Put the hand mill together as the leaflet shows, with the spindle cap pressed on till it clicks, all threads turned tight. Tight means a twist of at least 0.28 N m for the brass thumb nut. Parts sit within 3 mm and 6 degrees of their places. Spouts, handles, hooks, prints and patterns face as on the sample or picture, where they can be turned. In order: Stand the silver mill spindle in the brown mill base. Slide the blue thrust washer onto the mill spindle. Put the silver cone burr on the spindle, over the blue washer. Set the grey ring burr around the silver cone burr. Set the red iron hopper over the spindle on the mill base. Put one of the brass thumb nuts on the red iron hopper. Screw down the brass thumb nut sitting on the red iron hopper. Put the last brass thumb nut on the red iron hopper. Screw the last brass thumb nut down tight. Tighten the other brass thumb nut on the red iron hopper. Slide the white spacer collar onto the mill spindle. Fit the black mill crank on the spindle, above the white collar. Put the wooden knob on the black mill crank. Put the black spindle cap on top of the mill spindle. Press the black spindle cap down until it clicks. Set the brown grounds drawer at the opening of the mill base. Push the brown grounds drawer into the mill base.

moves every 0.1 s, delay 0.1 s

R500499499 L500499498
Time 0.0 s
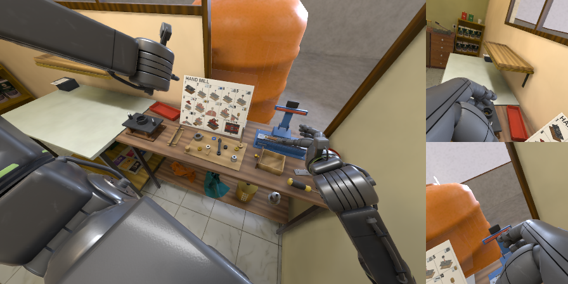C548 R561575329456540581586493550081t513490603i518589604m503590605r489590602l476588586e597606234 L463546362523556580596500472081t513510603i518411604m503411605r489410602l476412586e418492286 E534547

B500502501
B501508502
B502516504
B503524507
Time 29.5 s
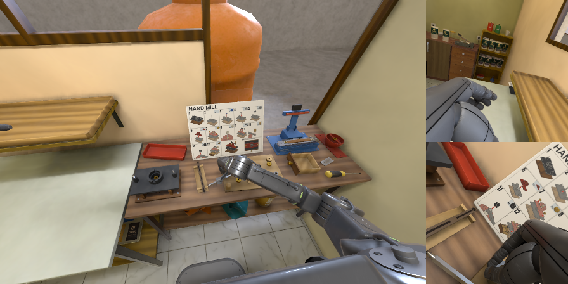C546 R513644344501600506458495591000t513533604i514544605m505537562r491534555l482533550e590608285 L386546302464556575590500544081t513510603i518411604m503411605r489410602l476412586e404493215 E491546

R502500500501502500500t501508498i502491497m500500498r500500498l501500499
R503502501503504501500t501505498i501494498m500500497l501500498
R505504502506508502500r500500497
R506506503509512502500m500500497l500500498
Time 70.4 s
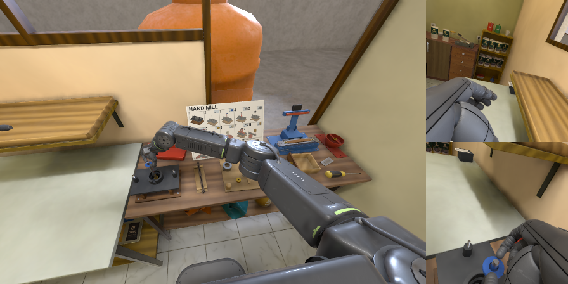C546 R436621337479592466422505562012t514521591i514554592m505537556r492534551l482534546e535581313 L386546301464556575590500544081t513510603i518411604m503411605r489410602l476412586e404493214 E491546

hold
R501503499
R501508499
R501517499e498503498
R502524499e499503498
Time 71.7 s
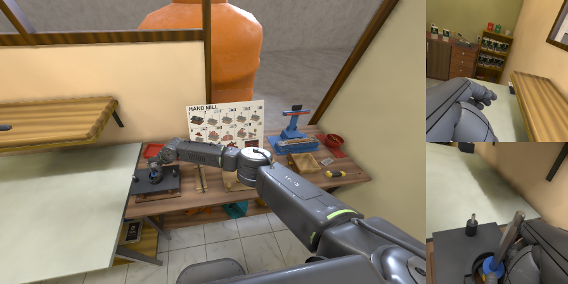C546 R436641337480592466422505562012t514521591i514554592m505537556r492534551l482534546e532586310 L386546301464556575590500544081t513510603i518411604m503411605r489410602l476412586e404493214 E491546

hold
R501500499
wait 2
R501498499i501497499m500500501
Rt500501500i500499500
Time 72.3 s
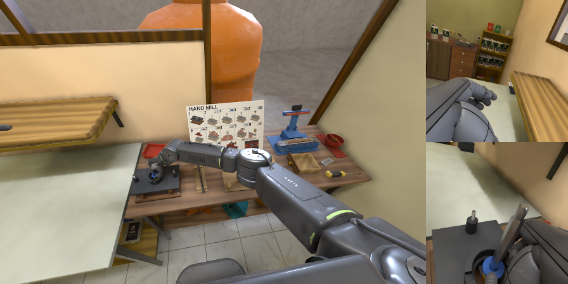C546 R436641337479592466422505562012t514521591i514554592m505537556r492534551l482534546e532586310 L386546301464556575590500544081t513510603i518411604m503411605r489410602l476412586e404493214 E491546

Rt500499500i500501500m500500499
Rt500498500m500500499
Rt500497500i500502500
Rt499494500i499508500m500500503r500500502l500500501
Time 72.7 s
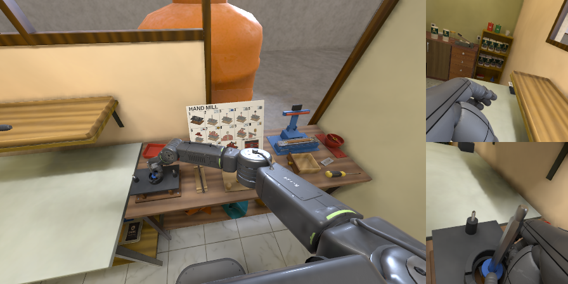C546 R436641337479592466422505562013t514520591i514555592m505537556r492534551l482534546e532586310 L386546301464556575590500544081t513510603i518411604m503411605r489410602l476412586e404493214 E491546

Rt499497499i499507499m500500505r500499502l500499503
Rt500499499m500500505r500499503
R501498499r500500502l500500503
R502491500m500500502r500500502l500500502
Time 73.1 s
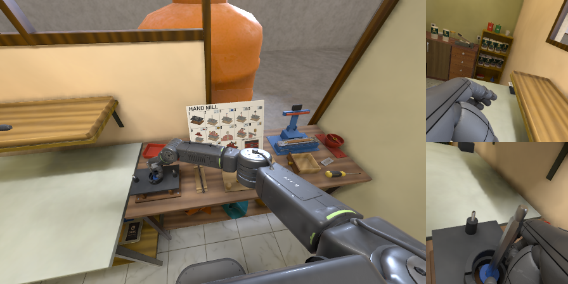C546 R436641337479592466422505562021t513516591i514562592m505537560r492534553l482533548e532586310 L386546301464556575590500544081t513510603i518411604m503411605r489410602l476412586e404493214 E491546

R504484502
R506479505r500500501
R508478508
R507484506
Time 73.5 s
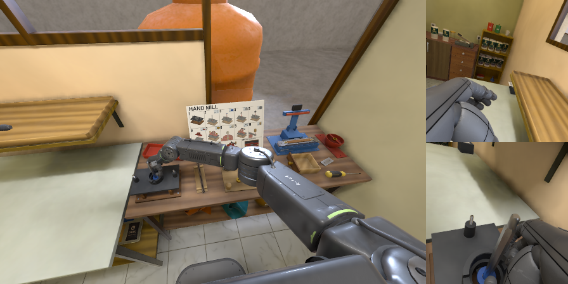C546 R437638338479592466422505562020t514516590i514562591m505536562r492534555l482533550e534585311 L386546301464556575590500544081t513510603i518411604m503411605r489410602l476412586e404493214 E491546

R505490504
hold
hold
hold
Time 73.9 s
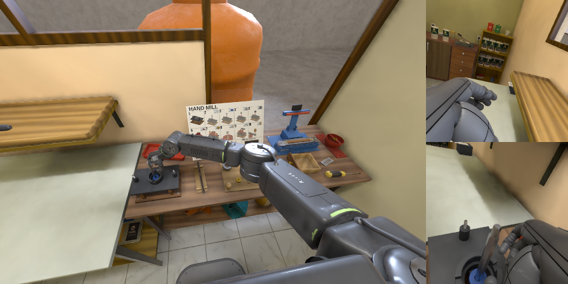C546 R438634340479592466422505562020t514516590i514562591m505537562r492534555l482533550e535583312 L386546301464556575590500544081t513510603i518411604m503411605r489410602l476412586e404493214 E491546

hold
Rt500500501i500501502
Rt500496507i499506508
Rt501487513i499516513
Rt501478512i499521510
Rt501477506i501516505
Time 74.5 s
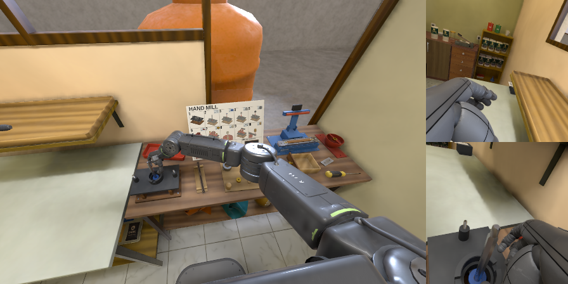C546 R438634340479592466422505562034t514508601i512574603m505537562r492534555l482533550e535583312 L386546301464556575590500544081t513510603i518411604m503411605r489410602l476412586e404493214 E491546

Rt498485501i500511500
hold
Ri500502499
hold
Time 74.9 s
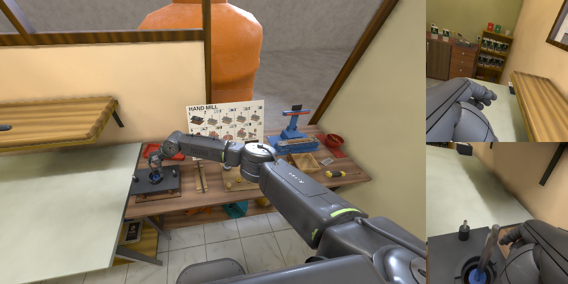C546 R438634340479592466422505562059t513490603i512587604m505537562r492534555l482533550e535583312 L386546301464556575590500544081t513510603i518411604m503411605r489410602l476412586e404493214 E491546

R505500499500501501500t500506501i500495501
R513500499500504501500t500512501i500490500
R528502499500508502500t500515501i500489500e534502506
R546504499500513503500t500513500
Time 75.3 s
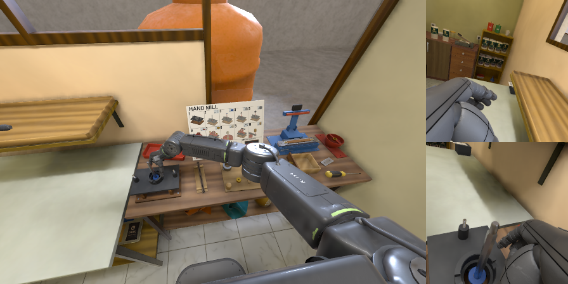C546 R440634340478592467423505563047t513498605i513578606m505537562r492534555l482533550e537583312 L386546301464556575590500544081t513510603i518411604m503411605r489410602l476412586e405493214 E491546

R561506499500518504500t500512500i500492499
R572507499500522505500t500507500i500493500
R577508498501524506500t501512499i501487499m500500499
R579508498501525506500t500501500i500498500m500500501
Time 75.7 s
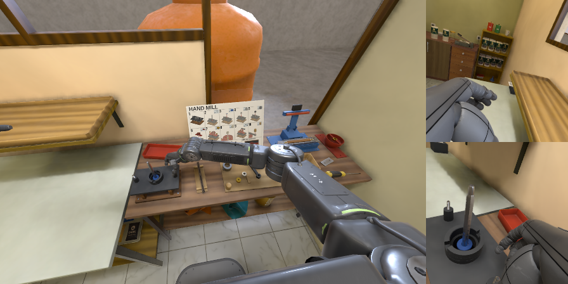C546 R457636340469591472436502577029t513511605i513568605m505537562r492534555l482533550e555586314 L386546301464556575590500544081t513510603i518411604m503411605r489410602l476412586e404493214 E491546

R579508498501525506500t500502500i500498500
R578508499500526506500t500512498i501486498m500500499r500500499l500500499e570516466
R577508499500526506500t500501500i500499500m500500499r500500501l501500500e565512462
R576508499500526506500t501510498i501491498r499500500e560509459
